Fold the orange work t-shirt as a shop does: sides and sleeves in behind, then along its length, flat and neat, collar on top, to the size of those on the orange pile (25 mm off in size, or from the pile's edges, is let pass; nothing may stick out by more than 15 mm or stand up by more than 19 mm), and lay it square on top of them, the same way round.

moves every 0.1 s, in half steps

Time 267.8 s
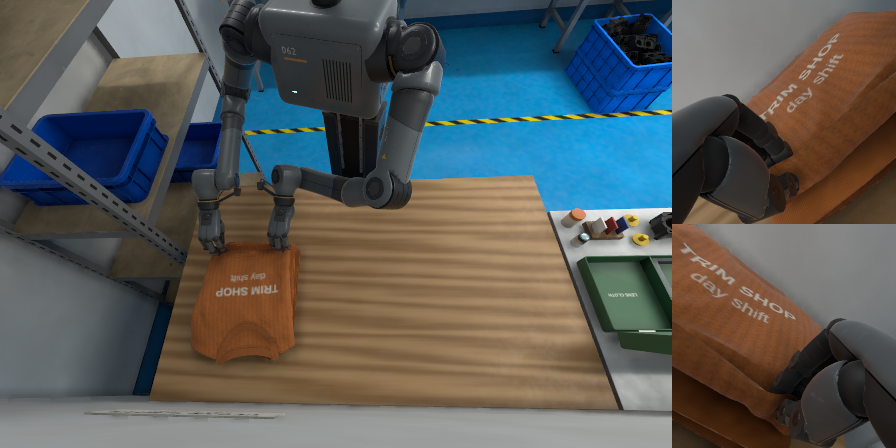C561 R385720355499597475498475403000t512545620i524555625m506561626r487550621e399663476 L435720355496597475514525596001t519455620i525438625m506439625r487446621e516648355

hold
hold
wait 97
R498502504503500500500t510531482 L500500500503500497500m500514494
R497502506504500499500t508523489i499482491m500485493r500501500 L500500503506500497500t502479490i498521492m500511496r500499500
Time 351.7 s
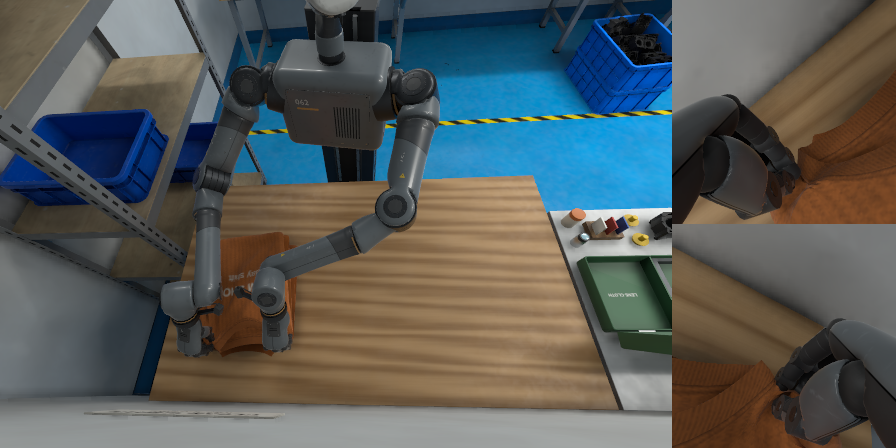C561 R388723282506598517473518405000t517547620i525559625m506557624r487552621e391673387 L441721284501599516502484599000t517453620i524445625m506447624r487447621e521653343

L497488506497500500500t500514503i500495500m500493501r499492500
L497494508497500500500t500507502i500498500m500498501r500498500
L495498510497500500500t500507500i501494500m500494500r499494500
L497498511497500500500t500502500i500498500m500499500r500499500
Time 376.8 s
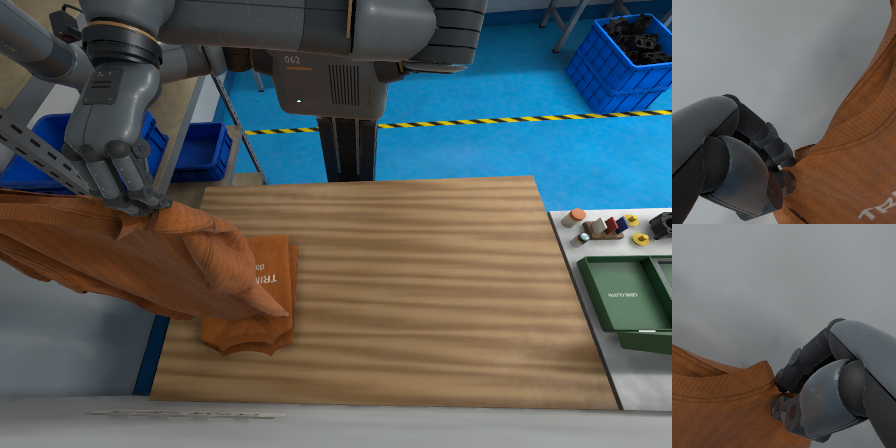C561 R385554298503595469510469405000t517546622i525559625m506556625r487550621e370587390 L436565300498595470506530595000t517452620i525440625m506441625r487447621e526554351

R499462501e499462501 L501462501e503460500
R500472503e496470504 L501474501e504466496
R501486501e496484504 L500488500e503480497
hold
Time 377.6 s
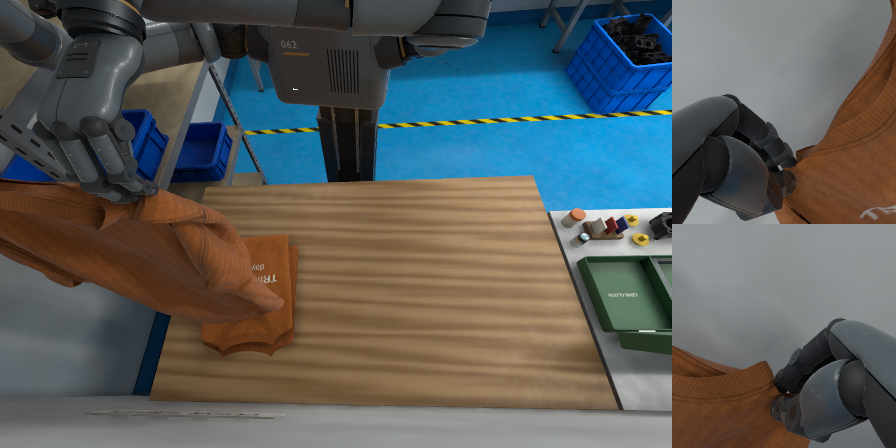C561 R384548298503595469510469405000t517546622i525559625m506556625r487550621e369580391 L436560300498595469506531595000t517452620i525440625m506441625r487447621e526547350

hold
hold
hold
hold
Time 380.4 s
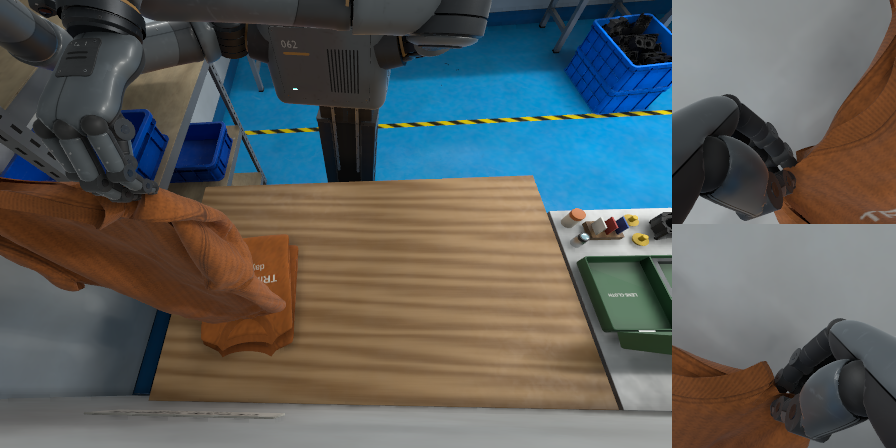C561 R384548298503595469510469405000t517546622i525559625m506556625r487550621e369580391 L436560300498595469506531595000t517452620i525440625m506441625r487447621e526547350

hold
hold
hold
hold
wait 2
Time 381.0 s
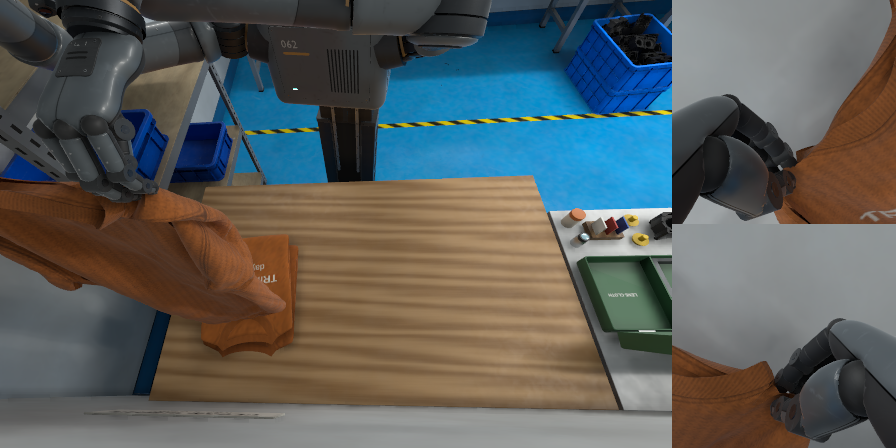C561 R384548298503595469510469405000t517546622i525559625m506556625r487550621e369580391 L436560300498595469506531595000t517452620i525440625m506441625r487447621e526547350

B495500504
B483500513
B467499525
L511492515 B455499534
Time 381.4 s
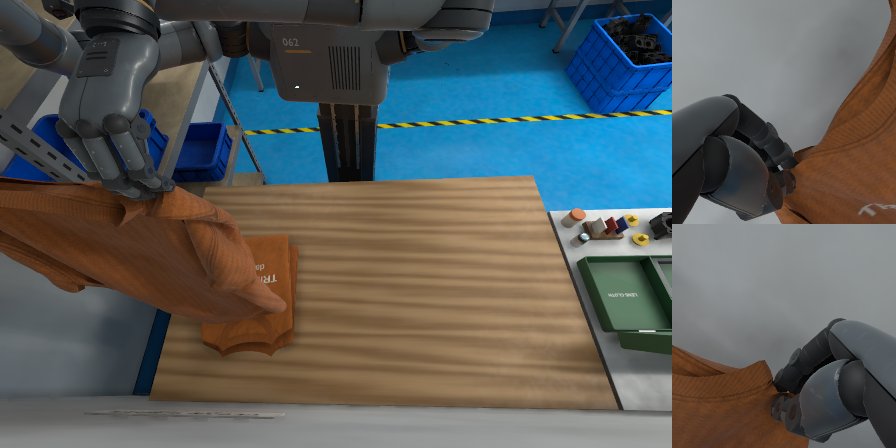C561 R390549299505595470514470406000t517546622i525559625m506556625r487550621e373580393 L442561303500595470503530595000t517452620i525440625m506441625r487447621e531547359

R513486523 B449498538
B448498538
R504494513 B454499533
B468500521
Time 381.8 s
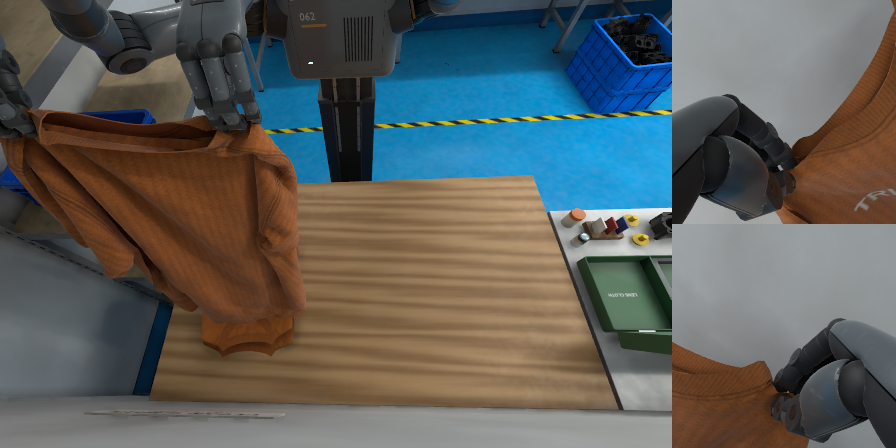C561 R411547313507595469524469408000t517546622i525559625m506556625r487550621e382580402 L462558323502595469492531595000t517452620i525440625m506441625r487447621e544547386

R487512480 B485500510
L488514473
hold
R502502493 L502502493
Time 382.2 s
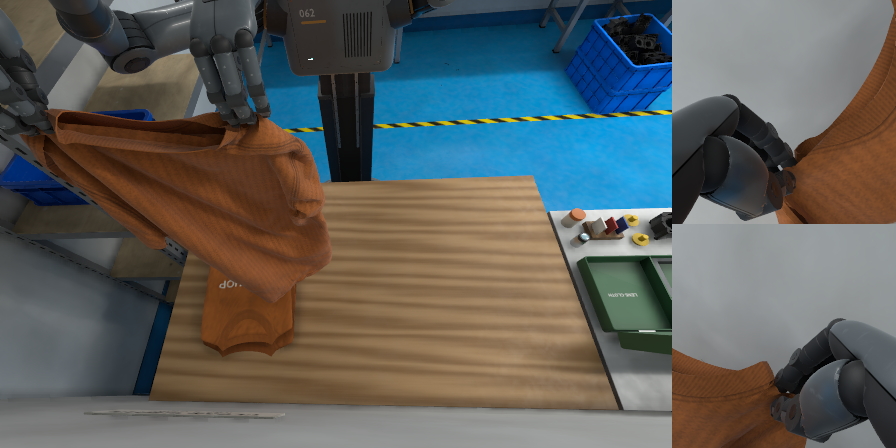C561 R413549314509595470526469408000t517546622i525559625m506556625r487550621e383580404 L464560325504595470490531595000t517452620i525440625m506441625r487447621e545547391

hold
hold
hold
hold
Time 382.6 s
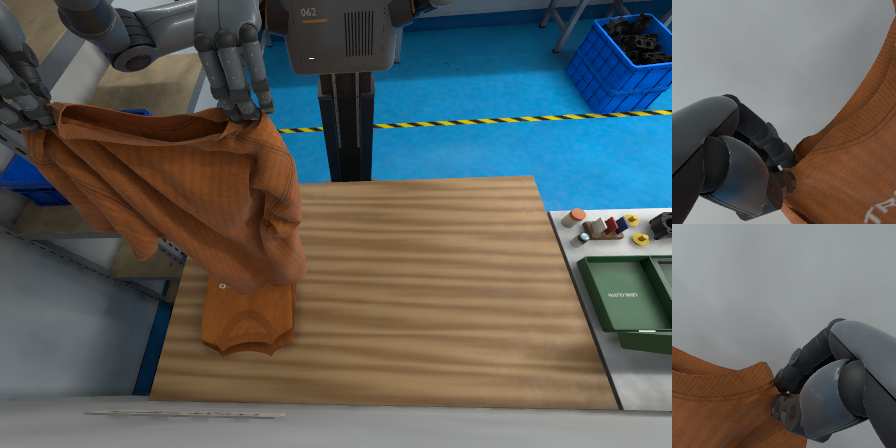C561 R415547317508595470526469409000t517545622i525559625m506556625r487550621e384580404 L465559328503595469490531594000t517452620i525440625m506441625r487447621e545547391

hold
hold
hold
hold
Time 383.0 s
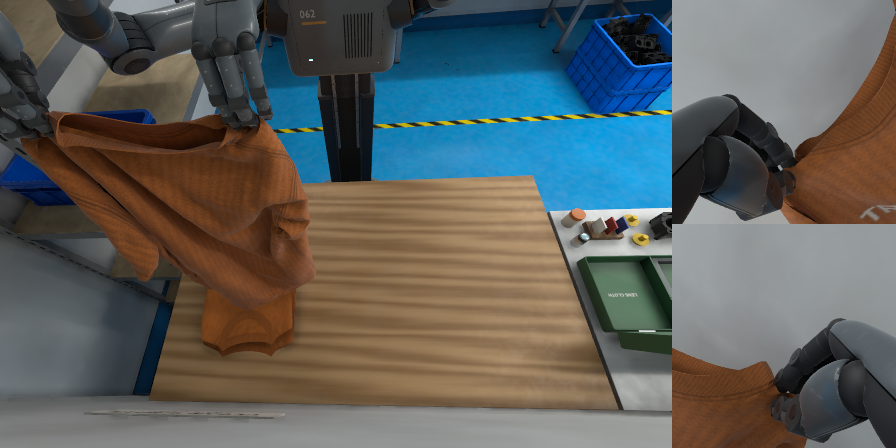C561 R414548315509595470526469409000t517545622i525559625m506556625r487550621e384580404 L465560326504595470490531595000t517452620i525440625m506441625r487447621e545547391

hold
hold
hold
hold
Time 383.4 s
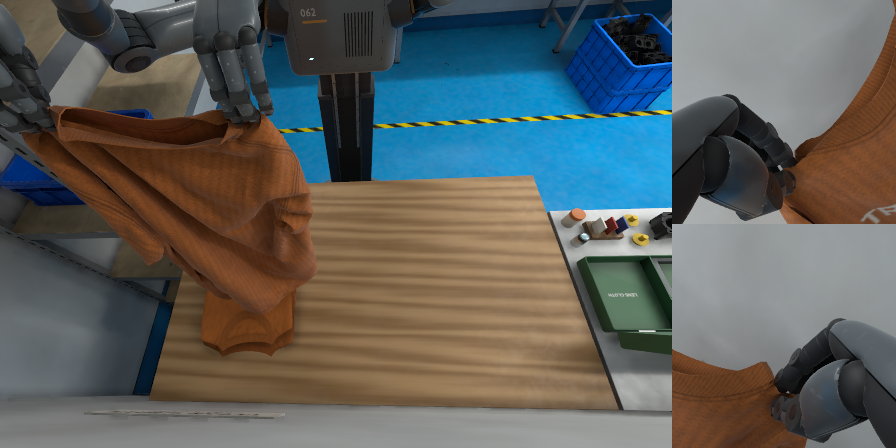C561 R414548316509595470526469409000t517545622i525559625m506556625r487550621e384580404 L465559327503595469490531595000t517452620i525440625m506441625r487447621e545547391

hold
R510498499497502500500 L509498495499502501500
R520498495497506500500 L519498488497506500500
R529500490497506500500 L525500480497508500500
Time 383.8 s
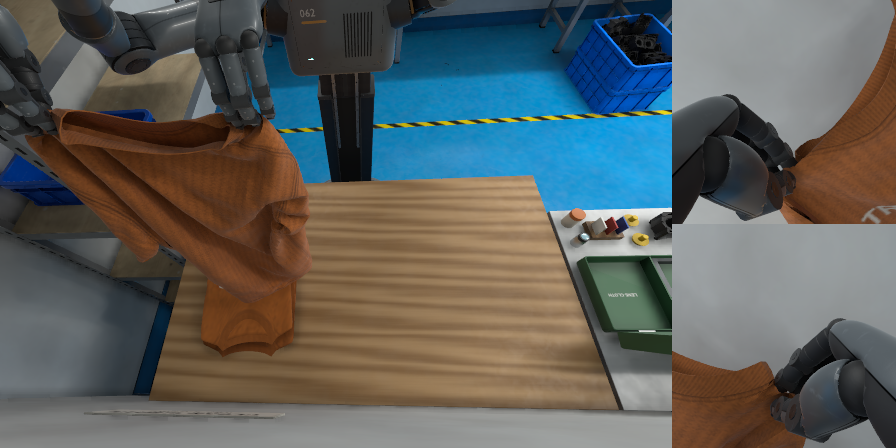C561 R416548315508595469524468408000t517545622i525559625m506556625r487550621e384580403 L466559325503595468492532594000t517452620i525440625m506441625r487447621e547548391

R533500486496508498500 L528500474496506501500
R532500484494508500500 L529500473496508501500
R532500484494508500500 L529502473496508498500
R535500485494508500500 L531500474494508500500
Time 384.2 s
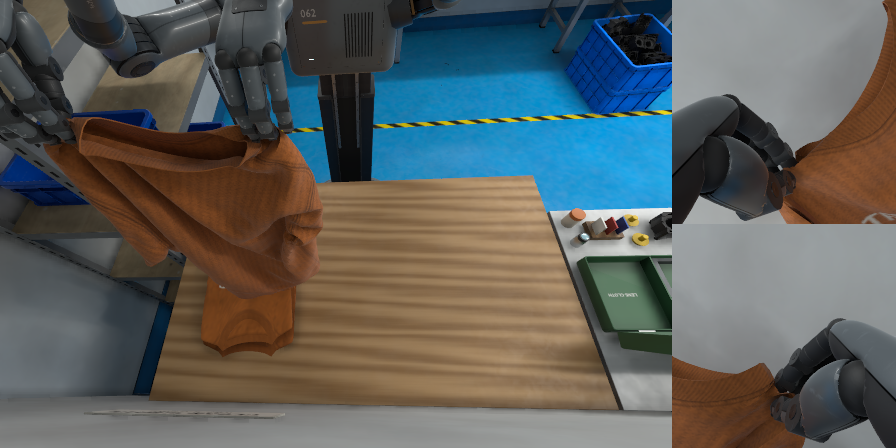C561 R423548311507594465518465408000t517545622i525559625m506556625r487550621e386581401 L473560319501594465497535594000t517452620i525440625m506441625r487447621e554550390

R537498485493510498500 L534500472494508500500
R540500485493510498500 L538500471496510501500
R543502482494508500500 L541500468496510501500
R545502481494508500500 L543502466493508501500e538510506
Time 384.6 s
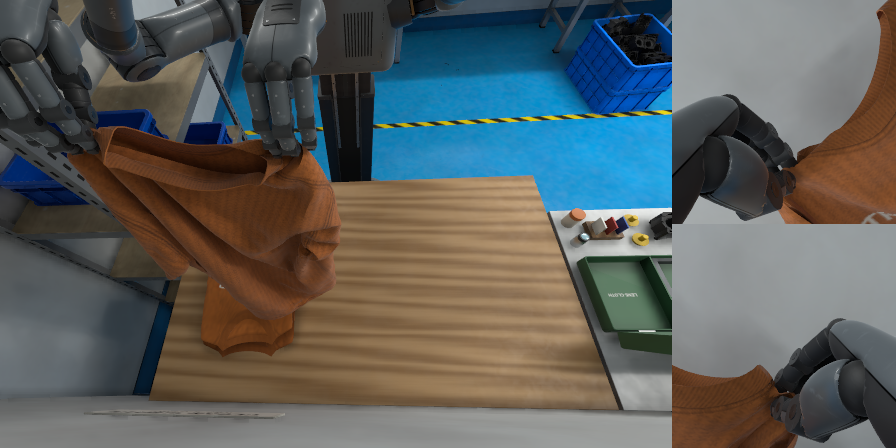C561 R431548307505592461512461409000t517545622i525559625m506556625r487550621e390581397 L481560312498592462504538592000t517452620i525440625m506441625r487447621e562553390

R545500478494508500500 L543502466493508501500
R545500478493506498500 L544502468494506500500
R546502479492506500500 L545500469494506500500
R546504479493504501500 L545502469494506503500
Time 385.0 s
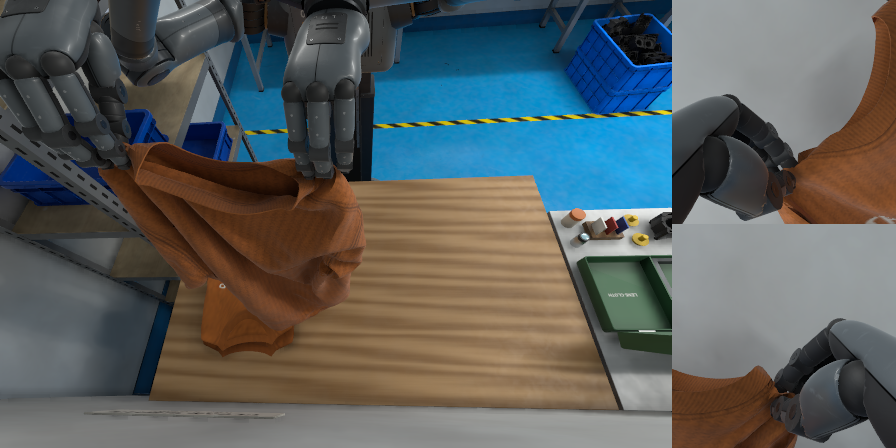C561 R441549302503590456507456410000t517545622i525558625m506556625r487550621e396581393 L491560305496590458509543590000t517452620i525440625m506441625r487447621e569556391

R548502478494502500500 L547502468494504503500
R546502477494502500500 L548502467493502501500
R546504477494502500500 L548502467493502501500e527508508
R546504477493500498500 L548504470493500501500
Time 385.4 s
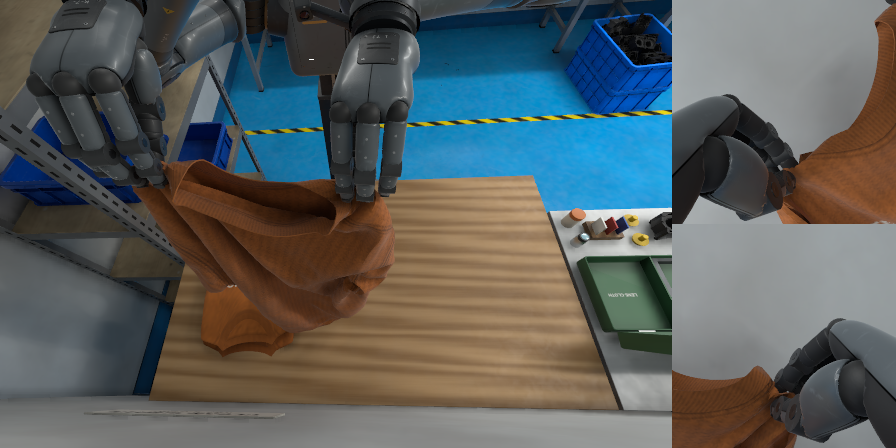C561 R452550296502588453505453412000t517545622i525558625m506556625r487550621e403581389 L501561297494588453510547588000t517452620i525440625m506441625r487447621e576559393

R548504478493500498500 L548504472493500501500
R548506478494500500500 L548506472
R545506478493500501500 L548506472494500500500
R543508476493500501500 L546508474493500501500
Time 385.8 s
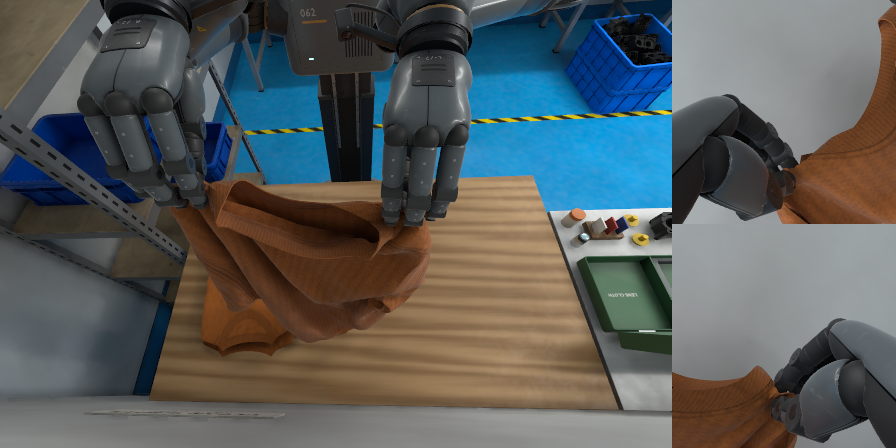C561 R462551291503586449505449414000t517545622i525558625m506556625r487550621e410581386 L512562290494586450510551586000t517452620i525440625m506441625r487447621e581562394

R542508478494500500500 L545508475
R542508481496500498500e526494493 L545508478496500501500
R539508480496500498500 L542508481494500500500e517508509
R536508483494500500500 L539510480494500500500e517506509
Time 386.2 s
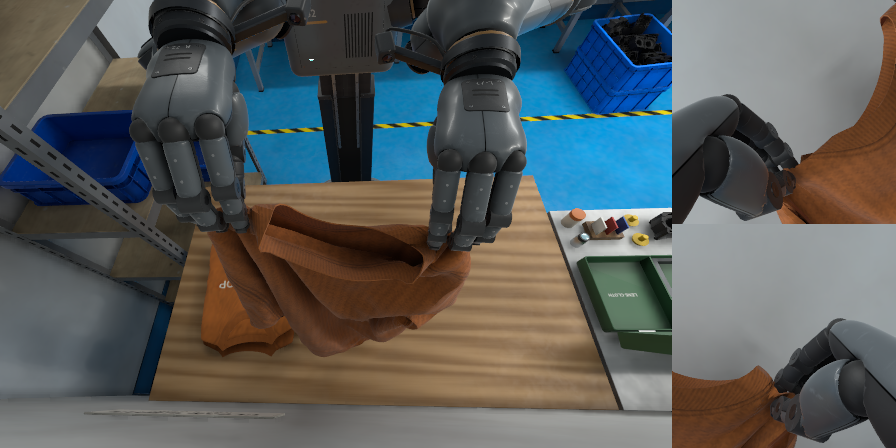C561 R471553286503584446505446416000t517545622i525558625m506556625r487550621e416580384 L522564285494584446510554584000t517452620i525440625m506441625r487447621e585565396

R533508483 L539508480496500501500
R533506483496500498500 L536510483496500501500
R532508484 L535508485
R526506487497498500500 L530506486497500500500
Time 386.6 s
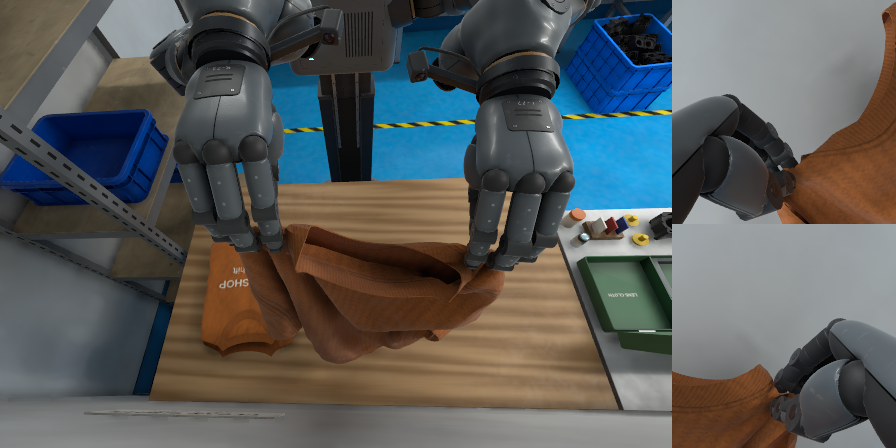C561 R478555282503583444504444417000t517545622i525558625m506556625r487550621e422580382 L529566281493583444510556582000t517452620i525440625m506441625r487447621e588567397

R520504490496498501500 L523506490
R512502495497500500500 L514504495
Ri499486495 L503500500499500501500
hold
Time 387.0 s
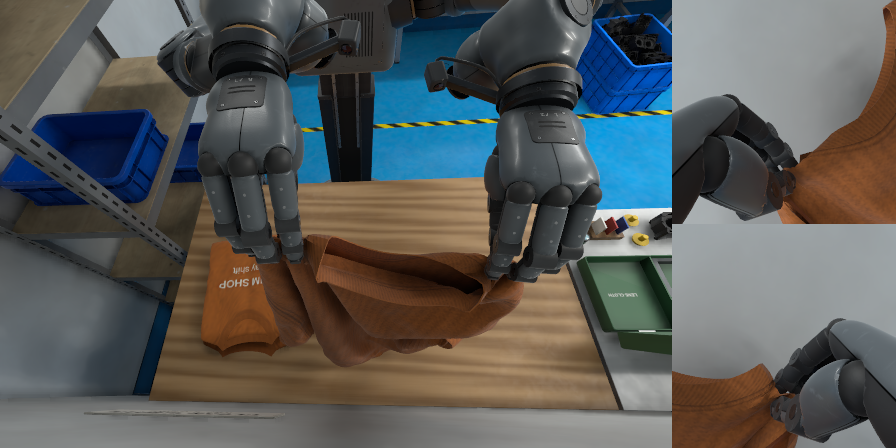C561 R482556280504582443505443418000t517545622i525558625m506556625r487550621e425580382 L534567279493582443510557581000t517452620i525440625m506441625r487447621e589568398

hold
hold
L501498501
hold
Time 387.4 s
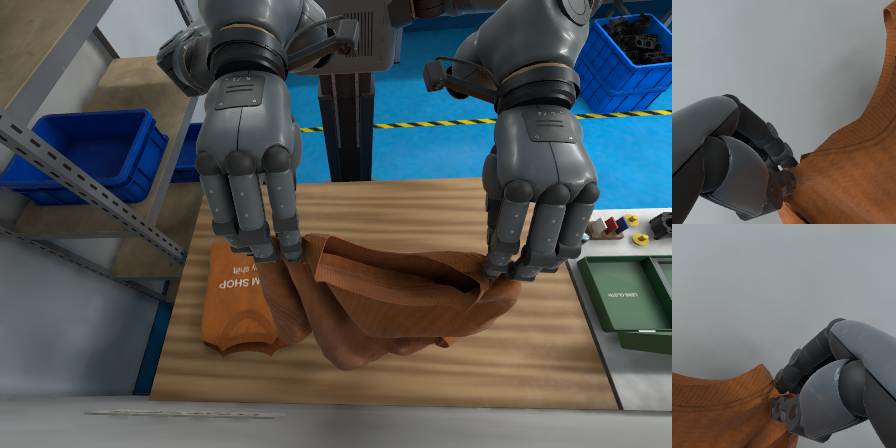C561 R481555280504582443505443418000t517545622i524558626m506556625r487550621e425580382 L533567279493582443510558581000t517452620i525440625m506441625r487447621e589568398

L501496501
hold
hold
hold
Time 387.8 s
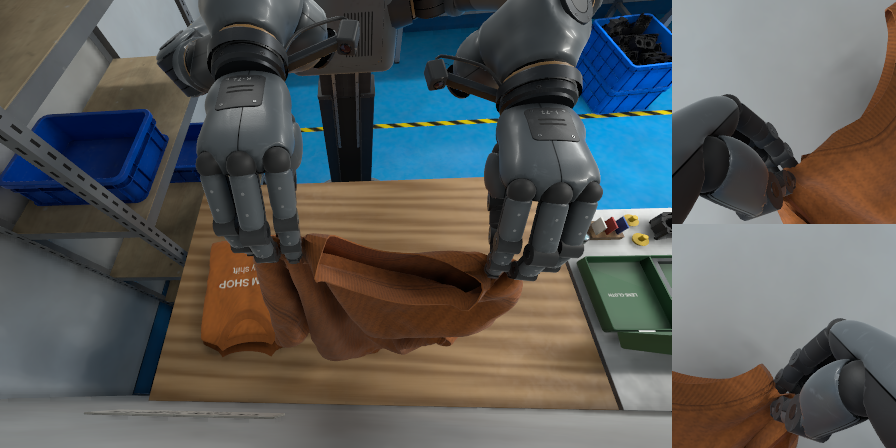C561 R482556280504582443505443418000t517545622i524558626m506556625r487550621e425580382 L533567279493582443510558581000t517452620i525440625m506441625r487447621e589568398

hold
hold
hold
hold
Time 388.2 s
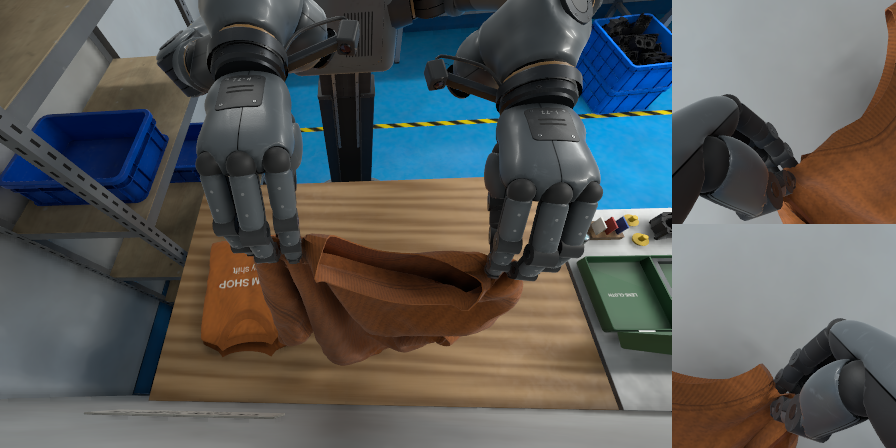C561 R482556280504582443505443418000t517545622i524558626m506556625r487550621e425580382 L534567279493582443510558581000t517452620i525440625m506441625r487447621e589568398

hold
hold
hold
hold
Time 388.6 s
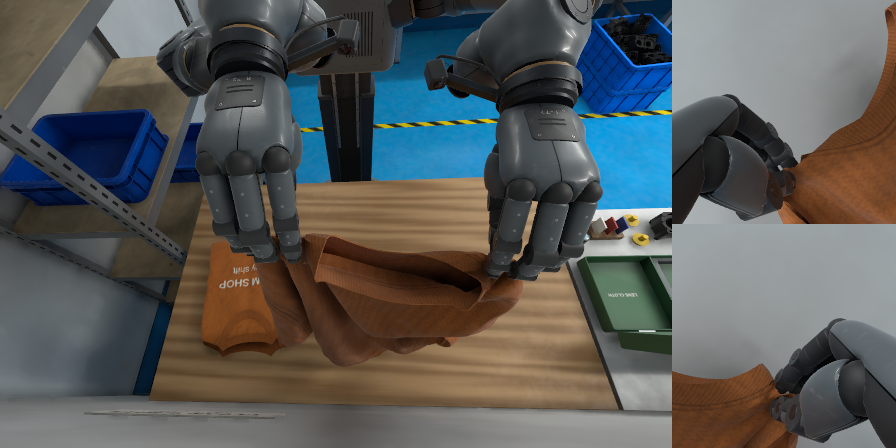C561 R481556280504582443505443418000t517545622i524558626m506556625r487550621e425580382 L533567279493582443510558581000t517452620i525440625m506441625r487447621e589568398

hold
hold
hold
hold
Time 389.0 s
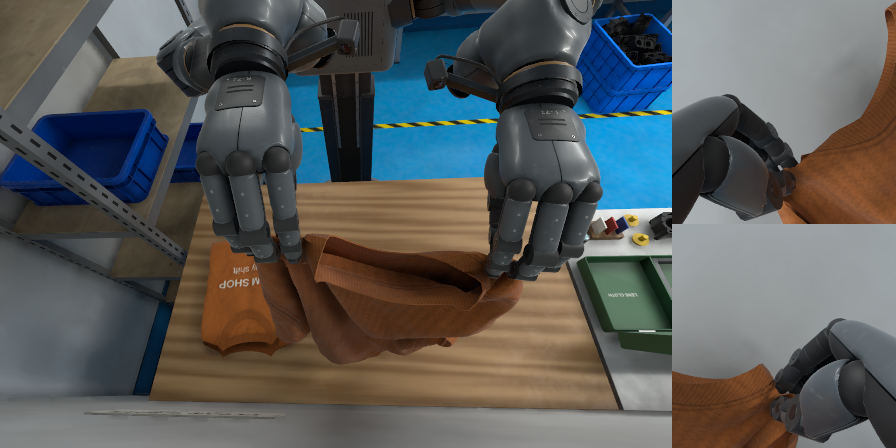C561 R482556280504582443505443418000t517545622i524558626m506556625r487550621e425580382 L533567279493582443510558581000t517452620i525440625m506441625r487447621e589568398

hold
hold
hold
hold
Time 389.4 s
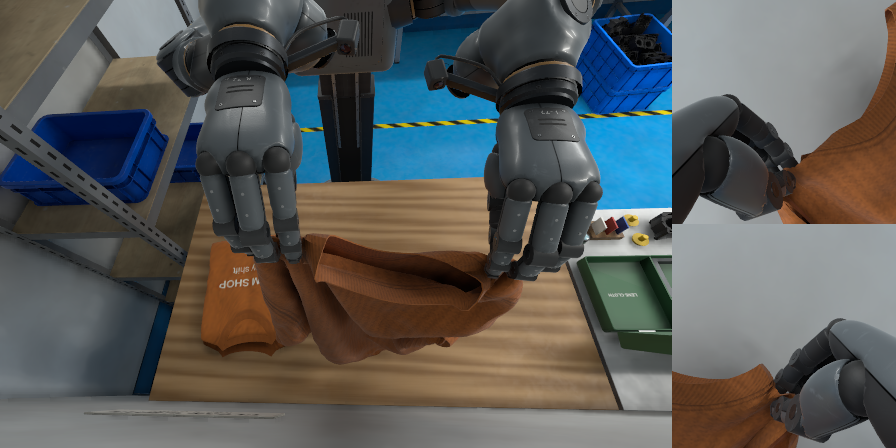C561 R482556280504582443505443418000t517545622i524558626m506556625r487550621e425580382 L533567279493582443510558581000t517452620i525440625m506441625r487447621e589568398

hold
hold
hold
hold
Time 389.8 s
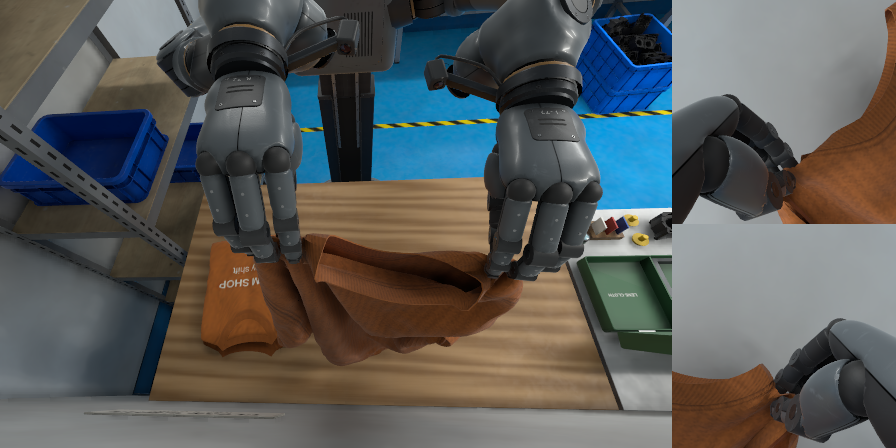C561 R482556280504582443505443418000t517545622i524558626m506556625r487550621e425580382 L533567279493582443510558581000t517452620i525440625m506441625r487447621e589568398

hold
hold
hold
hold
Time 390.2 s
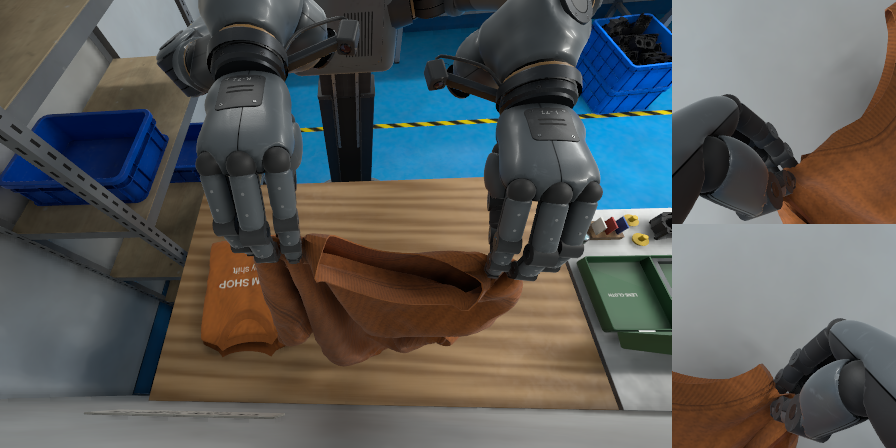C561 R482556280504582443505443418000t517545622i524558626m506556625r487550621e425580382 L533567279493582443510558581000t517452620i525440625m506441625r487447621e589568398

hold
hold
hold
hold
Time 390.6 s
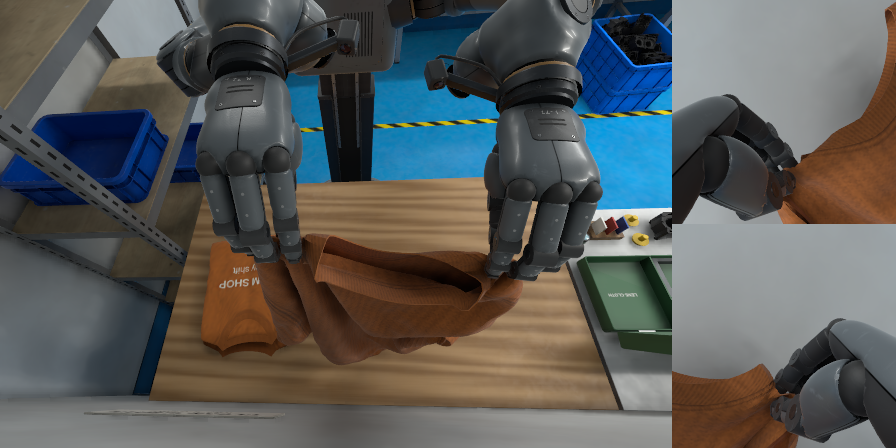C561 R482556280504582443505443418000t517545622i524558626m506556625r487550621e425580382 L533567279493582443510558581000t517452620i525440625m506441625r487447621e589568398

hold
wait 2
B500500503
B500500516
B500500534
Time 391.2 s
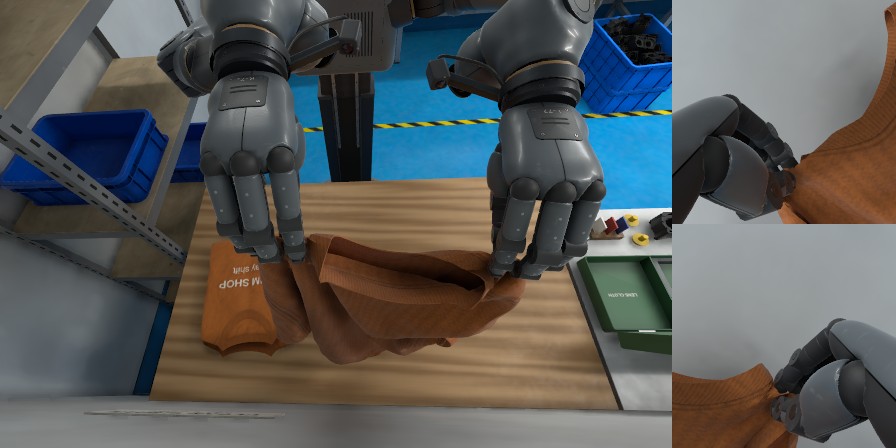C561 R484556280505582443506443418000t517545622i524558626m506556625r487550621e426580381 L536567280494582443509557581000t517452620i525440625m506441625r487447621e590568399

R507500502 L508500503 B500500550
R514498503 B500500553
B500500545
B500500527
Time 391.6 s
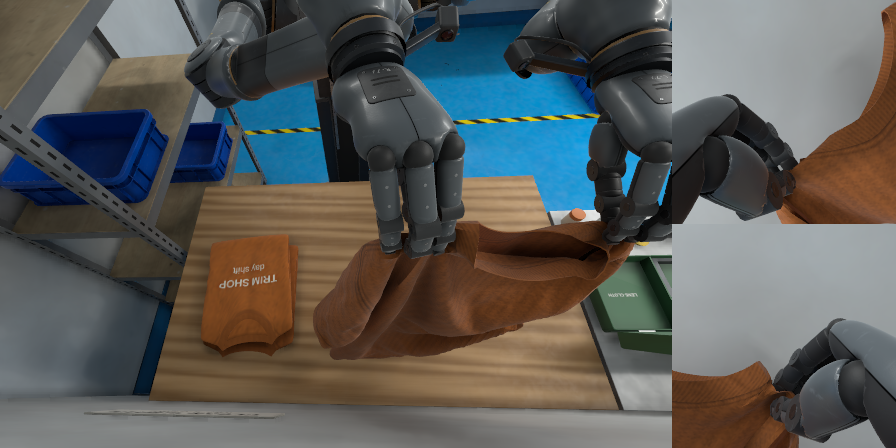C561 R515556281513582444518443420000t517545622i524558626m506556625r487550621e441580372 L566567289502582442496558582000t517452620i525440625m506441625r487447621e601568415

L489496500
R479500498 L480496496
R480500496
R493500498500500500500
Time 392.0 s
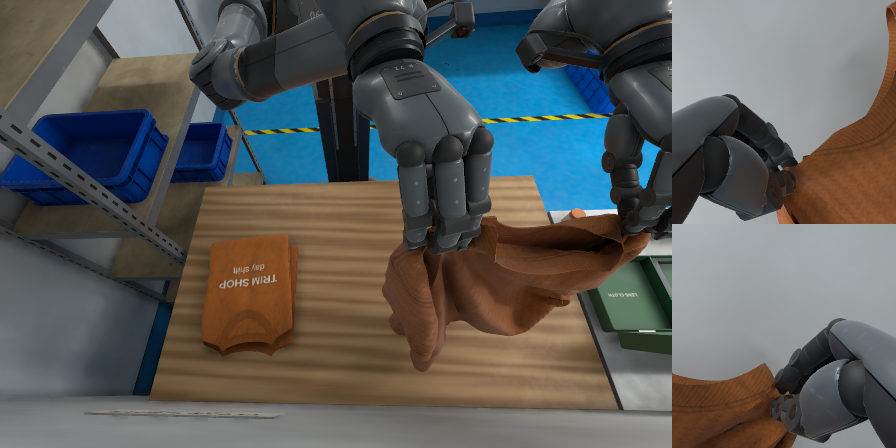C561 R514556281514582444519443420000t517545622i524558626m506556625r487550621e442580372 L566567290503582443496558582000t517452620i525440625m506441625r487447621e601568416

hold
R513498505
hold
hold
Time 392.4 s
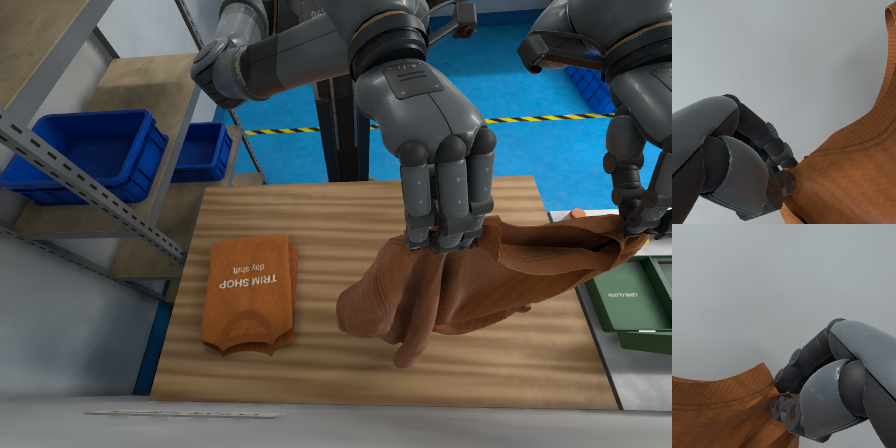C561 R516556281513582444519443420000t517545622i524558626m506556625r487550621e442580372 L568567290503582442495558582000t517452620i525440625m506441625r487447621e601568416

hold
hold
hold
hold
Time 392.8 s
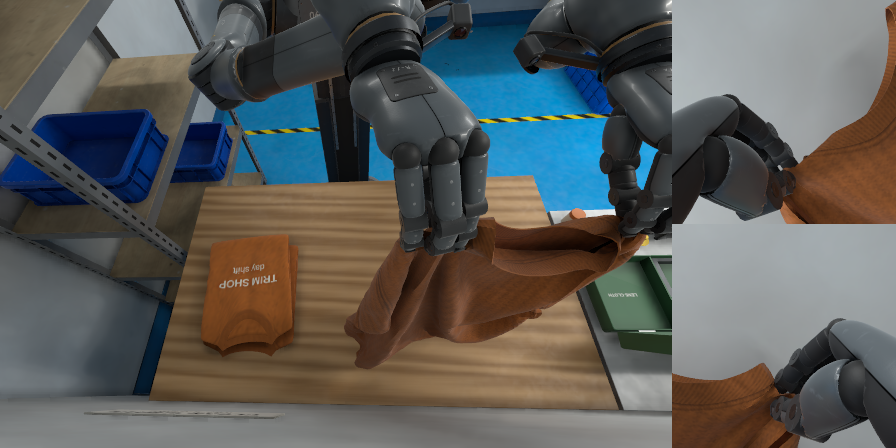C561 R515556281513582444519443420000t517545622i524558626m506556625r487550621e442580372 L566567290503582443496558582000t517452620i525440625m506441625r487447621e601568416

hold
hold
hold
hold
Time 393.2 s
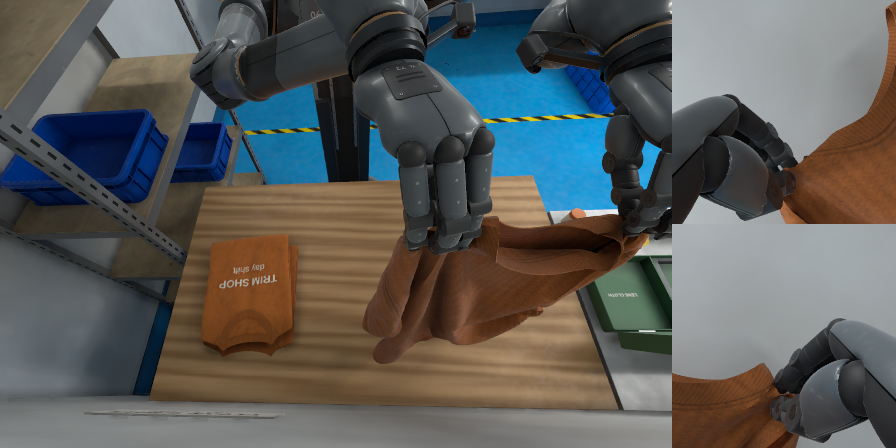C561 R516556281513582444519443420000t517545622i524558626m506556625r487550621e442580372 L567567290503582443495558582000t517452620i525440625m506441625r487447621e601568416

hold
R502500496497506500500 L503500492499504499500
R502500487496512498500 L504500480497508500500
R504498483494514497500 L503500473497510500500
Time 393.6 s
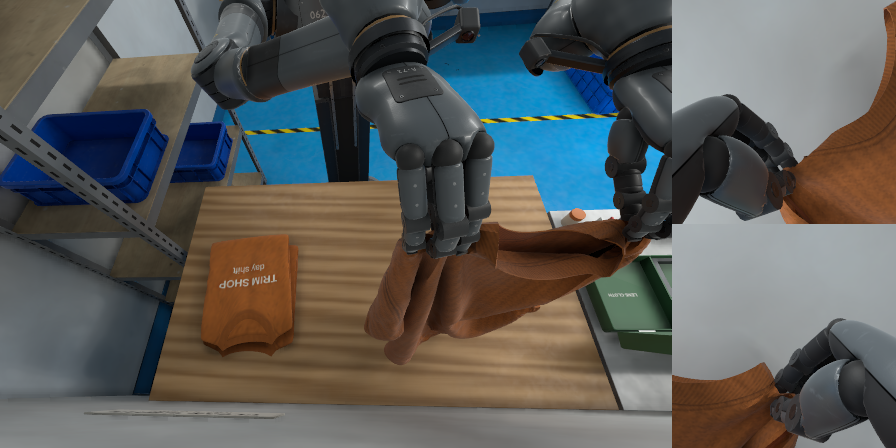C561 R515556280511581442515441420000t517545622i524558626m506556625r487550621e443580372 L567567288502581442498558581000t517452620i525440625m506441625r487447621e600569415

R504498480493514498500 L501500472496510501500
R501500477493514501500 L501500472494510500500
R500500476493512501500 L500500470494510500500
R500498476494508500500 L501500469494510500500
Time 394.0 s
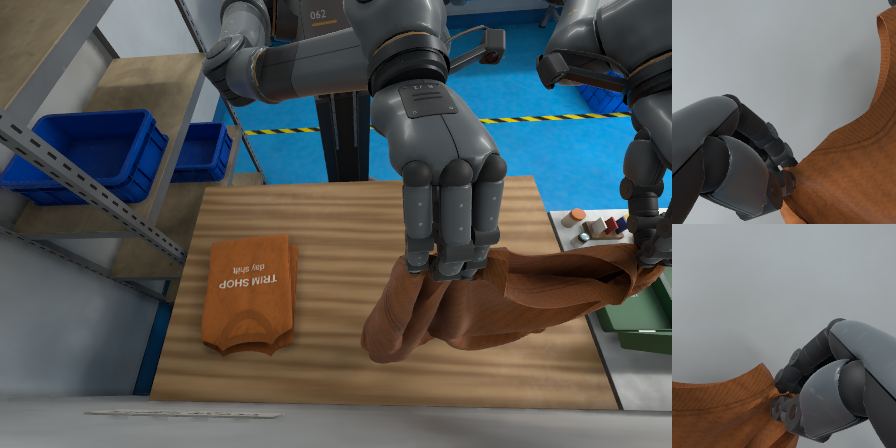C561 R516556275506579438508438422000t517545622i524558626m506556625r487550621e449579372 L567567282498580440504561580000t517452620i525440625m506441625r487447621e597570411

R500498473494506500500 L501500466496510501500
R499506466494504500500 L502500463496506501500
R500514459494500500500 L499500460494504500500
R499524457494500500500 L499504457494502500500
